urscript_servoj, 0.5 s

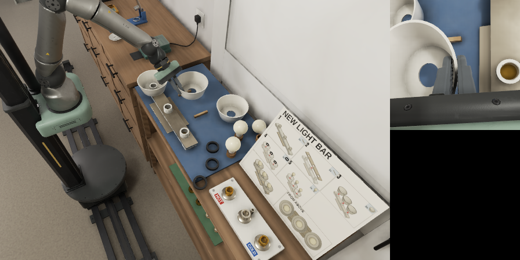R joints 39 20 19 116 -73 31 -54, 511 -303 131, 30 -57 -76, -95 -11 -30, 6. Torso joints 472. Base. Camera 150 -1098 953, 30 55 -78, 88 -47 1
servoj([0.6875, 0.3456, 0.3236, 2.0269, -1.2662, 0.5449, -0.9447])
rq_move(241)
set_torso([0.472])
set_base([0.000, 0.000, 0.0000])

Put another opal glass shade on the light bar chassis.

servoj([0.7294, 0.1521, 0.2317, 2.3082, -1.3910, 0.4599, -0.7551])
rq_move(255)
